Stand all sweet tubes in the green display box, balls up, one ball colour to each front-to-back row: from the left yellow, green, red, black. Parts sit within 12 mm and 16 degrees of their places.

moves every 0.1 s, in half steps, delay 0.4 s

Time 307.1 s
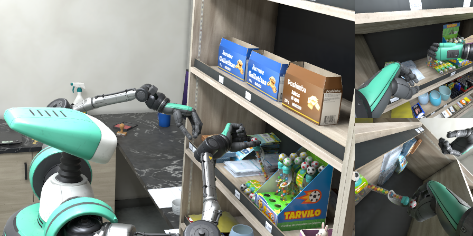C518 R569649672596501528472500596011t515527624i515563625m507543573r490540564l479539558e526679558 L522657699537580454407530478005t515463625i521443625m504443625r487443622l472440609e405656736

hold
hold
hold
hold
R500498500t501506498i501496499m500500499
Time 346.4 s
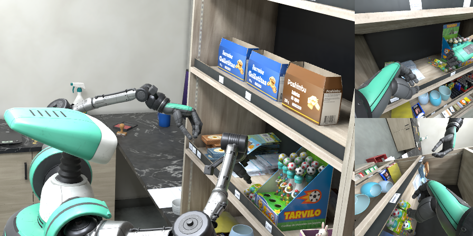C518 R561672649556579526459499591017t514524624i515570626m506543574r490540566l478539560e521665542 L522657699537580454407530478005t515463625i521443625m504443625r487443622l472440609e405656736

hold
hold
hold
hold
hold
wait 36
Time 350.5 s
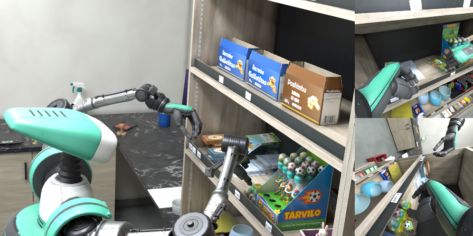C518 R561673649556579526459499591017t514524624i515570626m506543574r490540566l478539560e521666543 L522657699537580454407530478005t515463625i521443625m504443625r487443622l472440609e405656736

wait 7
R503510505497502504500
R503520510495504509500
R504528513494504510500
R505528511495504507500
R503524507
R504516503
R498508505
R496504511
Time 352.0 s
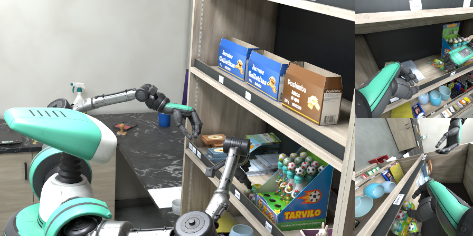C518 R562677651552582522461500592017t514524624i515570626m506543574r490540566l478539560e522666545 L522657699537580454407530478005t515463625i521443625m504443625r487443622l472440609e405656736

R494500516
R497500517
R502504508
R507508497
R509512491
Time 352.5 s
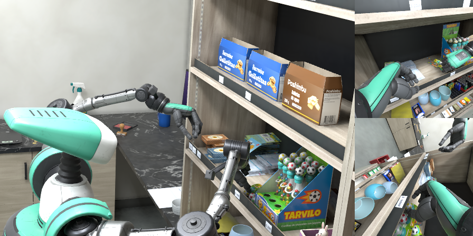C518 R562681652552583521462501592017t514524624i515570626m506543574r490540566l478539560e522667547 L522656699537580454407530478005t515463625i521443625m504443625r487443622l472440609e405656736

R508514494
R505510497
hold
hold
Rt501503500i500496500
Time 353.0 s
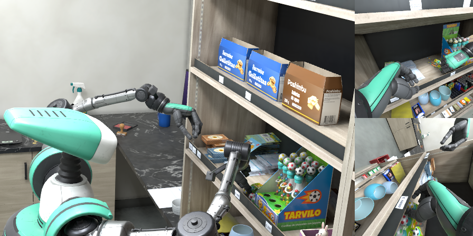C518 R563682653552583521462501592017t514524624i515570626m506543574r490540566l478539560e523668548 L522657699537580454407530478005t515463625i521443625m504443625r487443622l472440609e405656736

Rt501505500i500494500
Rt500505500i500494500
Rt500505500i500494500
Rt500501500i500497500
Ri500498499m500500499r500500499l500501499
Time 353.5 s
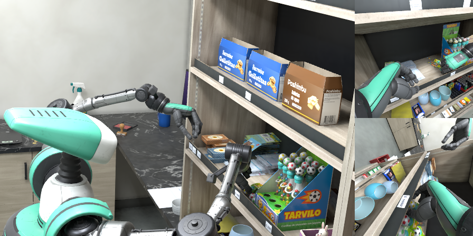C518 R563683653552583521462501592015t515525624i515568626m506543574r490540566l478539560e523668547 L522657699537580454407530478005t515463625i521443625m504443625r487443622l472440609e405656736

hold
Rr500500498
Rm500500499
hold
hold
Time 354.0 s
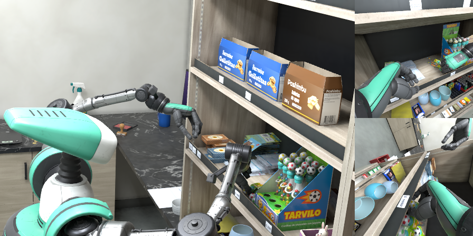C518 R563683653552583521462501592011t515527625i515564626m506543574r490540566l478539559e523668547 L522657699537580454407530478005t515463625i521443625m504443625r487443622l472440609e405656736

Rm500500499l501500499
Ri500499500
Rt500501500i500499500m499500500l500499500
Rt500499500i500501500m500500501l499500501
Rt500498500i500502500
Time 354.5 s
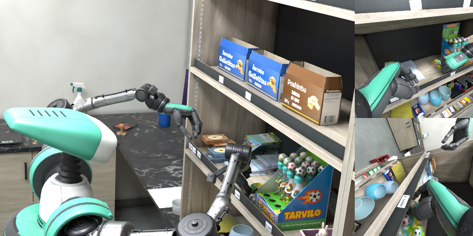C518 R563683653552583521462501592011t515527625i515564625m506543573r490540564l478540559e523668547 L522657699537580454407530478005t515463625i521443625m504443625r487443622l472440609e405656736

Rt500497500i500503500
Rt500497500i500503500
Rt500498500i500503500r500500501l501500500
hold
Rt500501500m500500501
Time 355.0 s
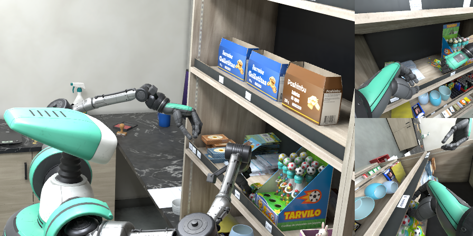C518 R563683653552583521462501592013t515526625i515565626m506544573r490540564l478539559e523668547 L522657699537580454407530478005t515463625i521443625m504443625r487443622l472440609e405656736

Rr500500501
Rl500500501
R503500501
hold
R504500498
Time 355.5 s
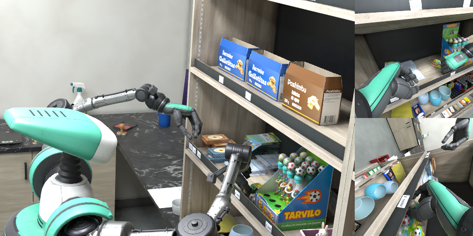C518 R563683653552583521462501592017t515524625i515568626m506544574r490540565l479540559e523668547 L522657699537580454407530478005t515463625i521443625m504443625r487443622l472440609e405656736

R504500498t500502500i499499500
Rt500506500i500495500
Rt500506500i500494500
Rt500506500i500494500
Rt500502499i500497499
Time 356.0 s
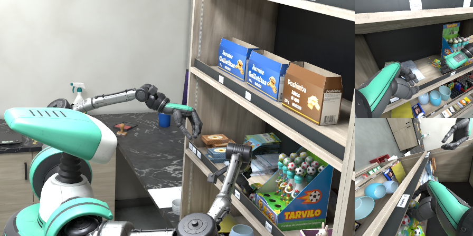C518 R564683653552583521462501592016t515525625i515569626m506544574r490540566l478540560e523669548 L522657699537580454407530478005t515463625i521443625m504443625r487443622l472440609e405656736

Rm500500499r500500499l501500499
hold
Rm500500498
hold
hold
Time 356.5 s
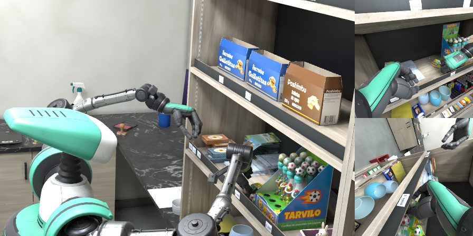C518 R564683653552583521462501592010t515529625i515565626m506544574r490540566l478540560e523669548 L522657699537580454407530478005t515463625i521443625m504443625r487443622l472440609e405656736

hold
hold
R497490499502502495500
R494478496507502488500
R491462495511502477500e490484476
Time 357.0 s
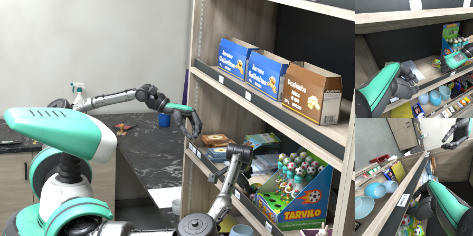C518 R564684653552583521462501592011t515528624i515565625m506544573r490540565l479539559e523669548 L522657699537580454407530478005t515463625i521443625m504443625r487443622l472440609e405656736

R491450495513500472500
R492442497515500466500
R497442499516500464500
R503444501515500462500
R508446503515500462500
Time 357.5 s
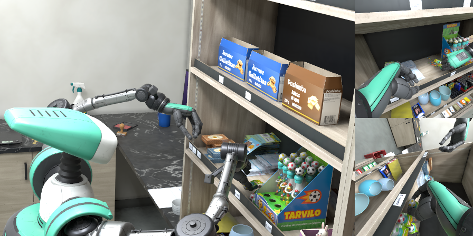C518 R564678653561575524463500593011t515528624i515564625m506544573r490540565l479539559e522668545 L523657699537580454407530478005t515463625i521443625m504443625r487443622l472440609e405656736

R512450506515500462500
R517454507515500462500
R524460508515500462500
R529462510515500462500e499506494
R533468513515500462500
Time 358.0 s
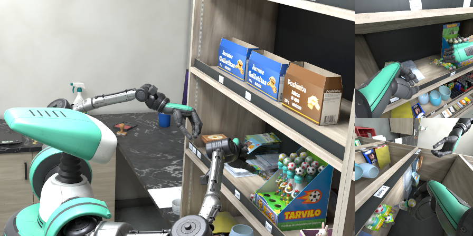C518 R565663653581549533463500593011t515529624i515564625m506544573r490540565l479539559e520666539 L522657699537580454407530478005t515463625i521443625m504443625r487443622l472440609e405656736

R533472513515500462500
R528482513512500470500
R522486509509500478500
R512492506505500487500
hold
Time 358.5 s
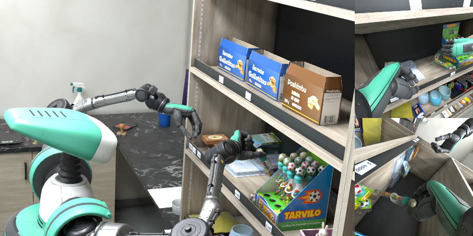C518 R572652656592515537463500593010t515529624i515564625m506544573r490540565l479539559e519667538 L522657699537580454407530478005t515463625i521443625m504443625r487443622l472440609e405657736

hold
hold
hold
hold
R501500497
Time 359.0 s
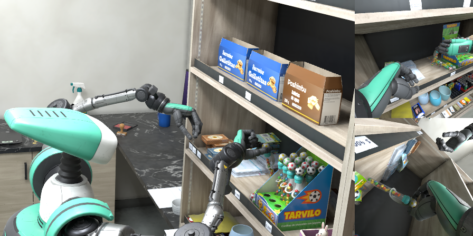C518 R576649658593500537463500593010t515529624i515564625m506544573r490540565l479539559e521671539 L522657699537580454407530478005t515463625i521443625m504443625r487443622l472440609e405657736

hold
hold
R500500500
hold
hold
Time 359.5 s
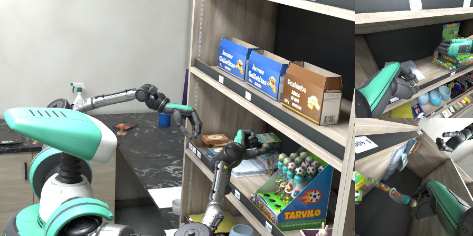C518 R576649658593501537463500593010t515529624i515564625m506544573r490540565l479539559e521671539 L522657699537580454407530478005t515463625i521443625m504443625r487443622l472440609e405657736

Rt501507499i501495499r500500499l500500499
R500498500t501511498i501491498m500500497r500500497l500500497
R500496500t502514496i502488496
R500494500m500500497r500500497
R495484498i502487496m500500497r500500497l500500498
R489474496m500500497l501501498
R473460491500502500500m500500497r500500497l501501498
R459450484501504502500t501512497m500500497r500501497l500501498
R440444478499508503500
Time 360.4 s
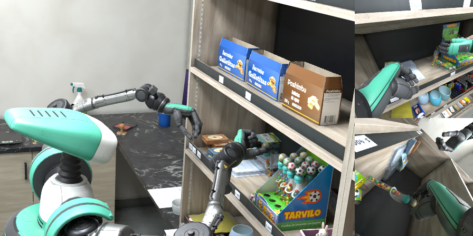C518 R576649658593501537463500593008t515531624i515563625m507544569r490540562l479540556e521670539 L522657699537580454407530478005t515463625i521443625m504443625r487443622l472440609e405657736

R430446470500512504500m500500497l500500498
R430458452502516504500m500501498r499501498l500501498
R439470434504522503500e477482462
R451482417505528502500e473488453
R462490407506532504500m500500499r500502499e469490450
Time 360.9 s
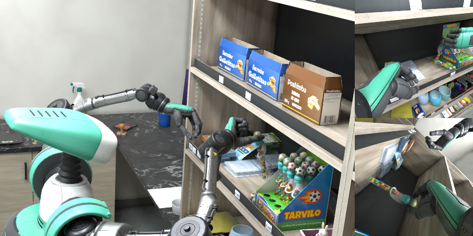C518 R567638654594502534466500594008t515531624i515563625m507544565r491541558l479541553e519666538 L522657699537580454407530478005t515463625i521443625m504443625r487443622l472440609e405657736

R476498405506530504500
R488498410505524502500
R499502429504516500500
R505502451503510501500
R504500476
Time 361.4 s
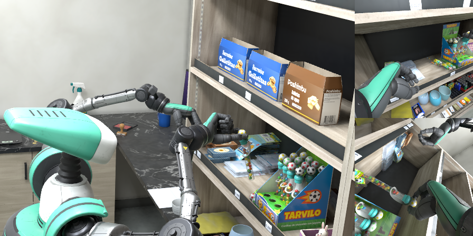C518 R554632634599503513487495599008t515531624i515563625m507545563r490542556l478542551e513662528 L522657699537580454407530478005t515463625i521443625m504443625r487443622l472440609e405657736

hold
hold
R501500502
hold
hold
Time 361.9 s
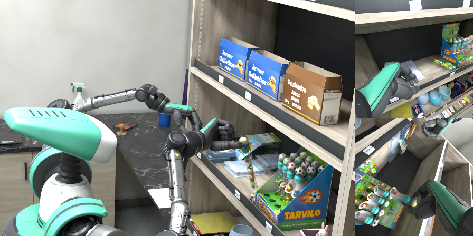C518 R553632620600503503497493600008t515531624i515563625m507545562r490543556l478542551e507665518 L522656699537580454407530478005t515463625i521443625m504443625r487443622l472440609e405657736

hold
hold
hold
R509504505496500495500t500513496
R520508508490500494500t500511497i502489497
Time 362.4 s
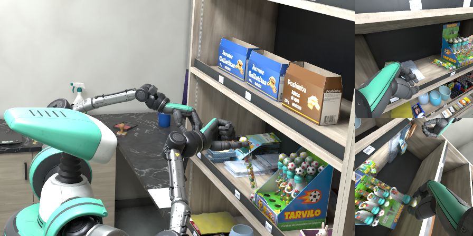C518 R554632621600503503498493600008t515531624i515563625m507545562r490543556l478542551e507665519 L522657699537580454407530478005t515463625i521443625m504443625r487443622l472440609e405656736

R525512510488500493500t500510497i502490497
R523512511489500492500i501491498
R514508506493500495500t500509498
hold
Rt500508498i501491498
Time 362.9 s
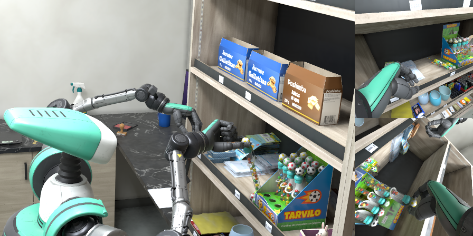C518 R556633622600501503497497600008t515531624i515563625m507545562r490543556l478542551e508665519 L522657699537580454407530478005t515463625i521443625m504443625r487443622l472440609e405656736

Rt501508498
hold
hold
hold
hold
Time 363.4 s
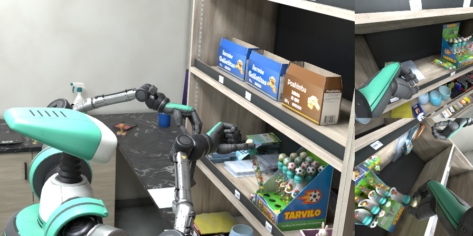C518 R558634623600498503497501600009t514531624i515564625m507545562r490543556l478542551e509665520 L522657699537580454407530478005t515463625i521443625m504443625r487443622l472440609e405656736

hold
hold
hold
hold
R500506504
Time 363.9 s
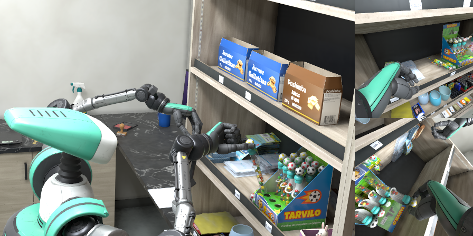C518 R558634623600498503497501600009t515531624i515564625m507545562r490543556l478542551e509665520 L522657699537580454407530478005t515463625i521443625m504443625r487443622l472440609e405656736

R499512507
R499516507
R499514503
R500514500
R499514498
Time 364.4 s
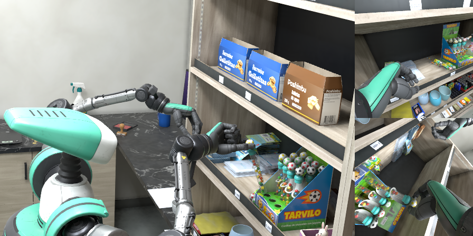C518 R558635623600498503497501600009t515531624i515564625m507545562r490543556l478542551e509665520 L522657699537580454407530478005t515463625i521443625m504443625r487443622l472440609e405656736

R499514498
R498514501
hold
hold
R500500500
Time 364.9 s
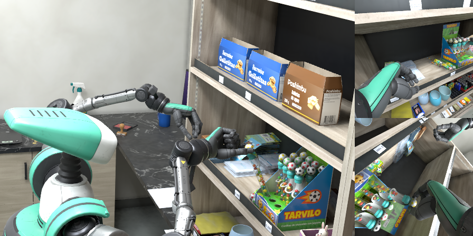C518 R558639624600498503497501600009t515531624i515564626m507545562r490543556l478542551e509667520 L522657699537580454407530478005t515463625i521443625m504443625r487443622l472440609e405656736

hold
hold
hold
R513494498498498510500
R527490500496496520500
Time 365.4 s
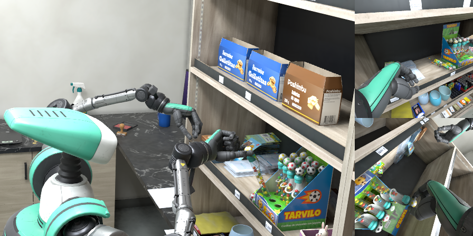C518 R558640624600498503497501600009t515531624i515564626m507545562r490543556l478542551e509668520 L522657699537580454407530478005t515463625i521443625m504443625r487443622l472440609e405656736

R539486503494492529500
R546488504492490535500e508476521
R547494506491488536500e510476524
R545504505492490533500e512484525
R537520507493492528500e514494524
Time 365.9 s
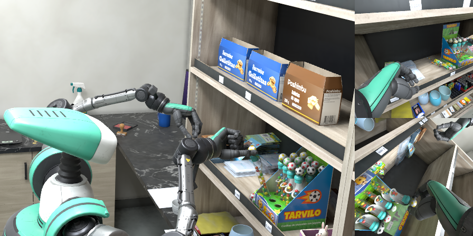C518 R562640624600507504495503600009t515531624i515564626m507545562r490543556l478542551e510667520 L522656699537580454407530478005t515463625i521443625m504443625r487443622l472440609e405656736

R530528508495496522500e511498519
R521528506496498515500
R511518504498500510500t501506498i501494498m500500501r500500501
R504510500498500505500t500502500i500498500r500500501
R500502500t500499500i500501500m500500499r500500499
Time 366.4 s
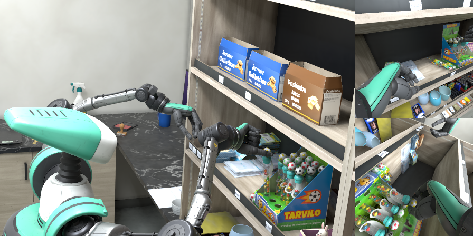C518 R572642626593534511486507599009t515531624i515564626m507545562r490543556l478542551e512662526 L522656699537580454407530478005t515463625i521443625m504443625r487443622l472440609e405656736

Rt500499500i500501500m500500499r500500499
Rt500498500i500502500
Rt500498500i500502500
Rt500497500i500503500
Ri500502500m500499504r500499502l500499502
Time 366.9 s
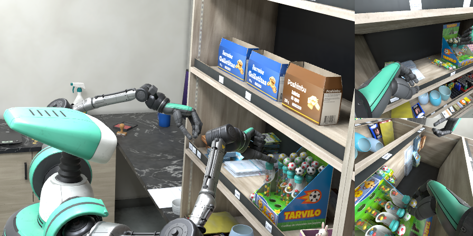C518 R575646627591541511485508599011t515529625i515565626m507545562r490543556l478542551e514662528 L522657699537580454407530478005t515463625i521443625m504443625r487443622l472440609e405656736

Ri500501500m500499506r500499503l500499503
Rm499500507r500498507l501497504
Rm499500506r500500505l501498505
R500496500m500500502r500499503l500500503
R500494500m500500502r500500502l500500503
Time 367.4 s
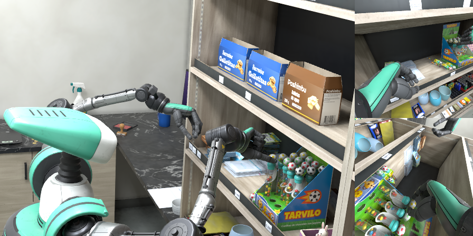C518 R575646627591541510485508599015t515526624i515568626m507544564r490542557l478541552e514662528 L522657699537580454407530478005t515463625i521443625m504443625r487443622l472440609e405656736

R500494500m500500502r500500502
Rr500500502l500500502
Rm500500502r500500502l500500502
Rm500500502
Rm500500502
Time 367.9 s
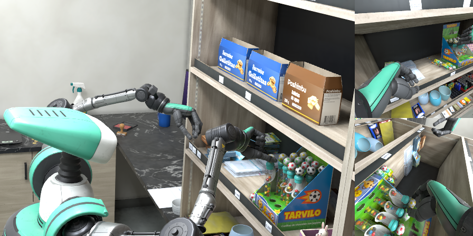C518 R575645627591541510485508599015t515526624i515569626m506543570r490541563l478539557e514662529 L522657699537580454407530478005t515463625i521443625m504443625r487443622l472440609e405656736

Rm500500502r500499501
hold
R497498499
R490494498
R481490498
R470484497502498499500
R459478498503498496500t500498500i500501500
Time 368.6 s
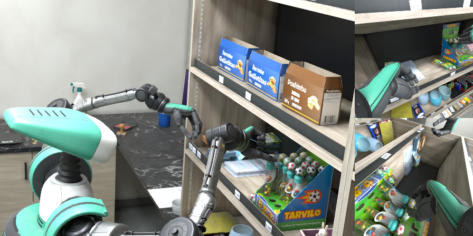C518 R575645627591541510485508599015t515526624i515569626m506543574r490540566l478539560e514662529 L522657699537580454407530478005t515463625i521443625m504443625r487443622l472440609e405656736

R452476501510494493500
R449476509514490491500
R447490528510486502500
R449508547503484516500
R463530551496484529500e513486531
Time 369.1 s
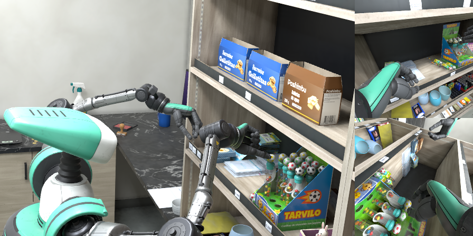C518 R569642626591539512484507598015t515526624i515569626m506543574r490540566l478539560e513661527 L522657699537580454407530478005t515463625i521443625m504443625r487443622l472440609e405656736

R483548544491488536500
R506560526490494538500
R522570514489498541500
R529576506488498539500
R529576506489498537500
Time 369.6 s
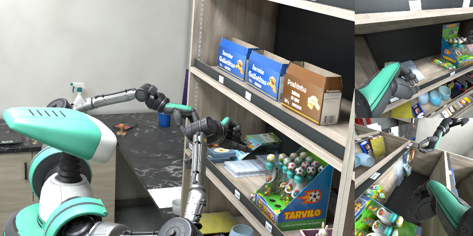C518 R556642634586545524473500596017t514524624i515570626m506543574r490540566l478539560e513661529 L522657699537580454407530478005t515463625i521443625m504443625r487443622l472440609e405656736

R528572507492500529500
R525566510495500518500e509518509
R521552506497500508500
R514536502
R507518501
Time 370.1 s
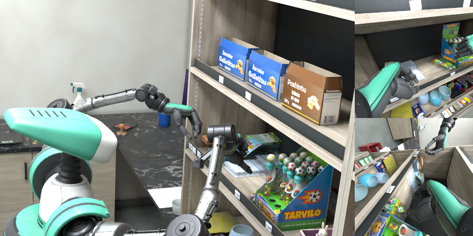C518 R560661638565573521470500595017t514524624i515570626m506543574r490540566l478539560e518664536 L522656699537580454407530478005t515463625i521443625m504443625r487443622l472440609e405657736

hold
hold
hold
hold
hold
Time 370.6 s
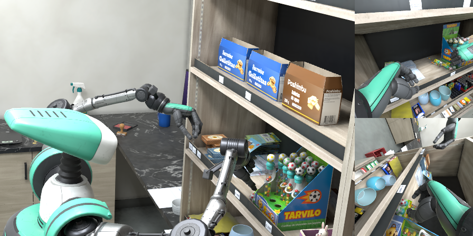C518 R564673640559579519470500595017t514524624i515570626m506543574r490540566l478539560e519667537 L522657699537580454407530478005t515463625i521443625m504443625r487443622l472440609e405657736

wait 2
R505510506498492505500
R513520514497484508500
R517530516496482511500
R515532513497486508500
R508526507498492505500
R502518504499496503500
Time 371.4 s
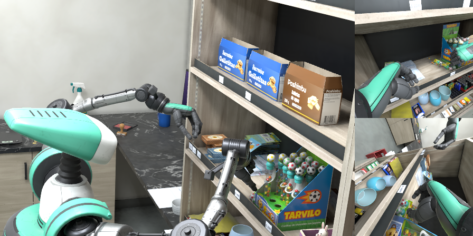C518 R565674641557580520467500594017t514524624i515570626m506543574r490540566l478539560e519668537 L522656699538580454407531478005t515463625i521443625m504443625r487443622l472440609e405657736

R496508506
R493506512t502499500
R493504517
R491500518
R491500518
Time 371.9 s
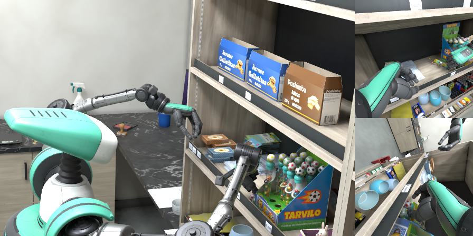C518 R567680643551583523458500591017t513524624i515570626m506543574r490540566l478539560e522671542 L522657699537580454407530478005t515463625i521443625m504443625r487443622l472440609e405657736

R492500515
R496504506
R503508496t502501500
R505514493
R506514495t501501500
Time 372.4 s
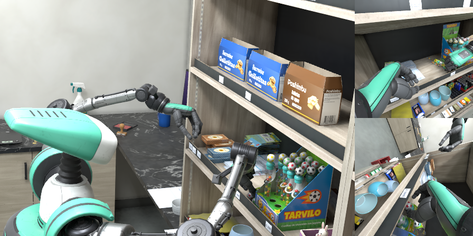C518 R565681647550583523458500591018t514523624i515570626m506543574r490540566l478539560e522671544 L522657699537580454407530478005t515463625i521443625m504443625r487443622l472440609e405657736

R505510497t499500500e497496495
Re497496495
hold
Rt500502500i500496500
R500494500t500505500i500494500
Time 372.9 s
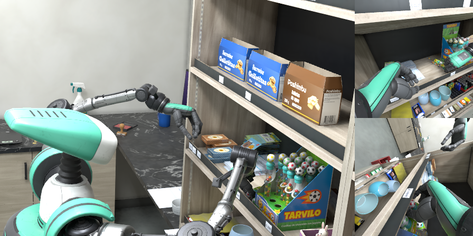C518 R566684647551583523458500591018t516524624i515570626m506543574r490540566l478539560e522672544 L522657699537580454407530478005t515463625i521443625m504443625r487443622l472440609e405657736

Ri500494500
Rt500504500i501493500
Rt500501500
Ri500497499m500500499l501500499
Rr500500499
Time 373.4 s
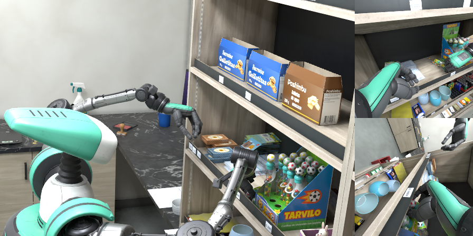C518 R566684647551583523458500591013t515526624i515566626m506543574r490540566l478539560e522671543 L523657699537580454407530478005t515463625i521443625m504443625r487443622l472440609e405657736

hold
Rm500500499l500500499
hold
hold
R497490499504500494500
